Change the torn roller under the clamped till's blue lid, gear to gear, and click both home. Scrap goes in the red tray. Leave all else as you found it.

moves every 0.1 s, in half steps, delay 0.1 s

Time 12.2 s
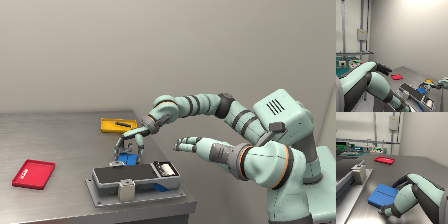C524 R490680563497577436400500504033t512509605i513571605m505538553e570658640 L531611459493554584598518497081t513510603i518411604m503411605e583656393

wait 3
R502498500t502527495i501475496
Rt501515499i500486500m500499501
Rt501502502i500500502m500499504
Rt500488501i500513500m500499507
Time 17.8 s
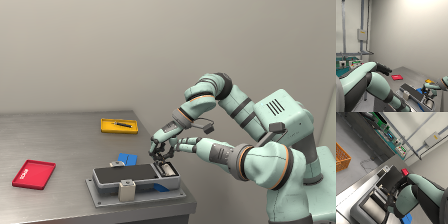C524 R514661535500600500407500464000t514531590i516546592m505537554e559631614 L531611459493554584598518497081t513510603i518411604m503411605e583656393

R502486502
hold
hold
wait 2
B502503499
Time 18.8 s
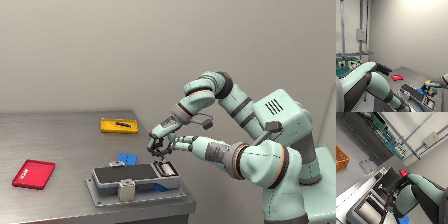C524 R512658533499600500406499466000t514531590i516546592m505538553e557630610 L528610458494554584598519496081t513510603i518411604m503411605e577656390

B532544481
B535548480
B536549479
B535547479
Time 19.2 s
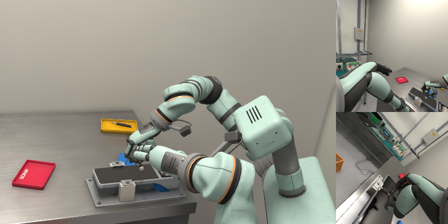C524 R496659522500600500404500471000t514531590i516546592m505538553e547630597 L508611445499554584598518490081t513510603i518411604m503411605e555656376

B531542481
B526535485
B520527489
B512518493
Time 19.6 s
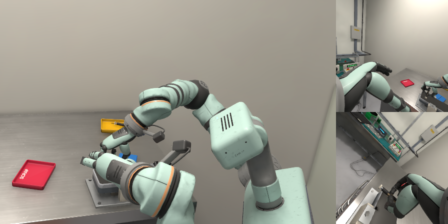C524 R481659512500600500403500477000t514531590i516546592m505538553e537630585 L488612435504554584597518484081t513510603i518411604m503411605e531656364

B505507496
hold
hold
hold
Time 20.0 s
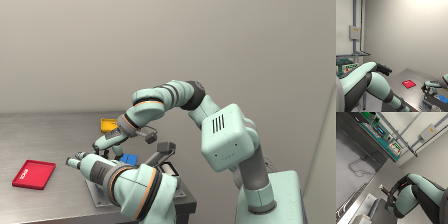C524 R478658511499600500402499478000t514531590i516546592m505538553e534629582 L484611434505554584597518483081t513510603i518411604m503411605e526655361

hold
hold
hold
hold
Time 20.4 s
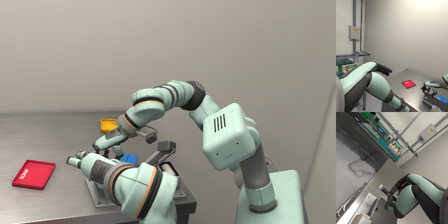C524 R478659511500600500402500478000t514531590i516546592m505538553e534630582 L484611433505554584597518483081t513510603i518411604m503411605e526656361

R492498508500502500500t504517490i504483487m500500499
R475504513500506500500t503513492i503486490
R453510520498510500500t503511494i503488492
R437516529498512500500t502509495i502490493
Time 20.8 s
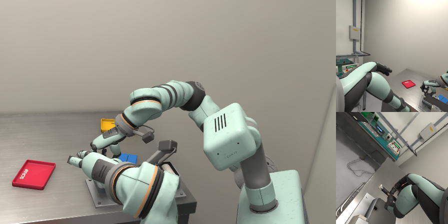C524 R475659512500600500402500480000t515531590i516546592m505538553e533630581 L484611434505554584597518483081t513510603i518411604m503411605e526656361

R425524533498514500500t502508496i502491494
R419526537496516502500t501507497i502492495
R417530537496516502500
R419532537498516502500t501506497
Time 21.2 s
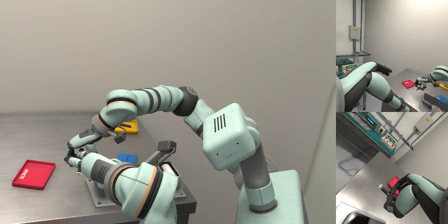C524 R459665519501600498400500491000t516530590i517546592m505538552e528635579 L484611434505554584597518483081t513510603i518411604m503411605e526656361

R419534537498518502500
R419536535498518502500
R425536533498516502500i498493496
R435536531498514502500
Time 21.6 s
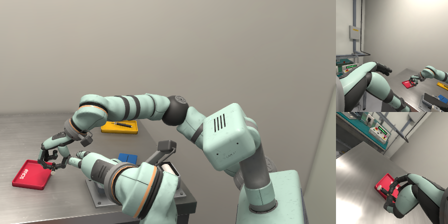C524 R440673526501600496400501504000t515529590i520545592m505538552e522641573 L484611434505554584597518483081t513510603i518411604m503411605e526656361

R451532524498512504500
R469526515498508504500t501506497
R484518509500504502500i499494496
R496512504
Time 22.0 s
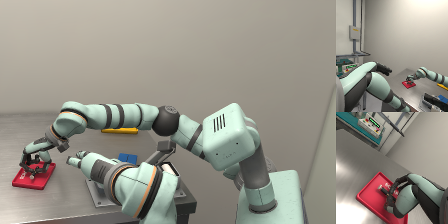C524 R428680531500600495401500513000t515529590i518545592m505538552e517646567 L484611434505554584597518483081t513510603i518411604m503411605e526656361

R502506502
hold
hold
Rt501503499i500497499
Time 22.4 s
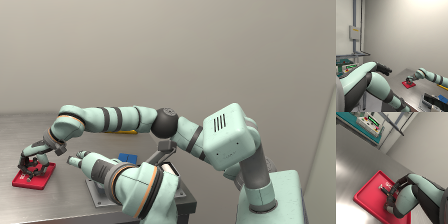C524 R427682531499600495401500513000t515529590i517545592m505538552e516648567 L484611434505554584597518483081t513510603i518411604m503411605e526656361

R504496500t499500500i501500500
R504494500t500499500i500501500
R504494502t500498500i500502500
R504486504500502500500t500497500i499502500
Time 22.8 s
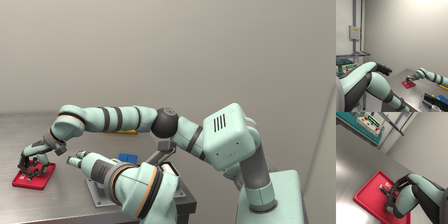C524 R427682531499600495401500513001t515528590i517546592m505538552e516647567 L484611434505554584597518483081t513510603i518411604m503411605e526656361

R508476508500506500500t500497500i500503500
R519468523500514500500t499495500i499508500m500499504
R528466539500522500500t500498500m500499505
R536468555500530500500
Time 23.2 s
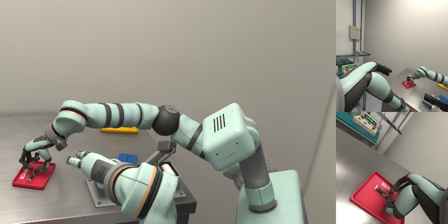C524 R429678534499600495402500519006t515525590i516550592m505537553e518645568 L484611434505554584597518483081t513510603i518411604m503411605e526656361

R543474564502534500500i499502500m500500505
R545478568502534500500m500500505
R545482568502534498500t499500500
R545486568502536498500m500500503
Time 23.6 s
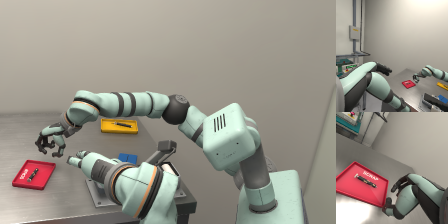C524 R437673547497600496409499542009t515524590i515555592m505536559e524639577 L484611434505554584597518483081t513510603i518411604m503411605e526656361

R547490570502536498500
R547490570500536498500
R545492570500536498500
R545494570502534498500e523500525
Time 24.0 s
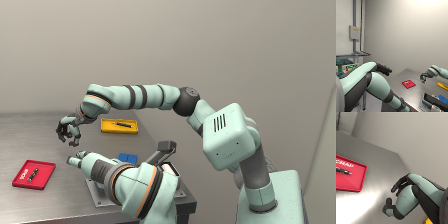C524 R446671562497600497424500565009t514524590i515555592m505536562e532635584 L484611434505554584597518483081t513510603i518411604m503411605e526656361

R547496570502534498500
R547498570502536498500
R545498568502536498500
R545500568502536498500
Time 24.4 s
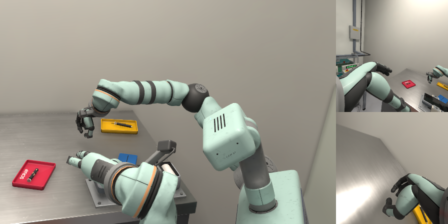C524 R456670578497600499444500583009t514524590i515555592m505536562e539634591 L484611434505554584597518483081t513510603i518411604m503411605e526656361

R545502568500534498500
R545502570500534498500
R547504568502536498500
R547506568502536498500
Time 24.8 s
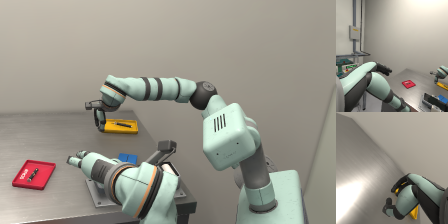C524 R465671594498600499469500595009t514524590i515555592m505536562e546633595 L484611434505554584597518483081t513510603i518411604m503411605e526656361

R545506568500534498500
R545508568500536498500
R545512566502536498500
R541512562502532498500
